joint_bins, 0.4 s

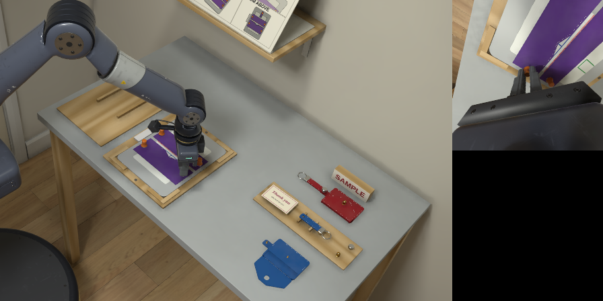R joints 40 55 68 1 56 -2, 478 -352 39, 1 0 -100, 63 78 1, 11. Torso joints 495. Base. Camera -298 -1020 1212, 56 40 -73, 67 -73 13

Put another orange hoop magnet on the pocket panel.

128 129 130 128 126 128 1 128 128 128 128
